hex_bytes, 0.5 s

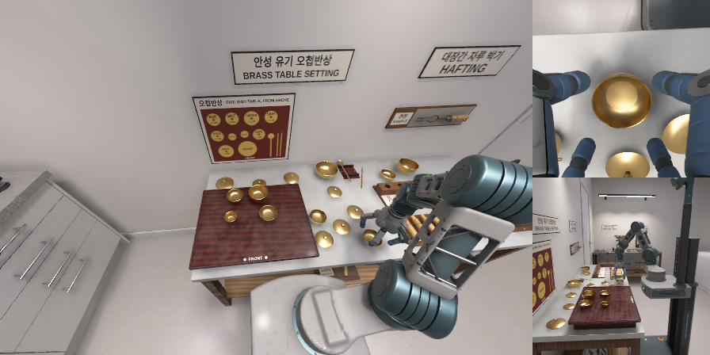R 472 714 351, 0 100 0, -75 0 67, 95, tips 0 -57 158, 57 0 158, 0 57 157, -58 0 158. Base. Camera 781, 0 72 69, 100 0 0

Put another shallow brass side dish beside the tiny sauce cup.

7E581195E8008008006A88008288007D78008008007DE7F58268007FF800800800
